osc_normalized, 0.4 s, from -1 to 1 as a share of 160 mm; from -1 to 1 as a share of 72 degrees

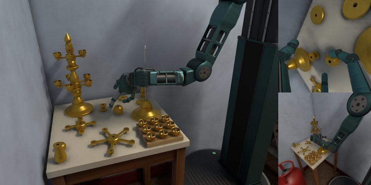R 549 -148 788, 26 -48 -84, -11 85 -52, 94, tips 0 -78 153, 18 10 153, -58 34 152. Base. Camera 717 812 1252, -24 -88 -41, -96 28 -3

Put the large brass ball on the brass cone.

[-0.001, 0.000, -0.195, 0.000, 0.000, 0.007, -0.27, 0.000, 0.000, 0.000, 0.000, 0.000, 0.000, 0.000, 0.000, 0.000, 0.000, 0.000, 0.000]
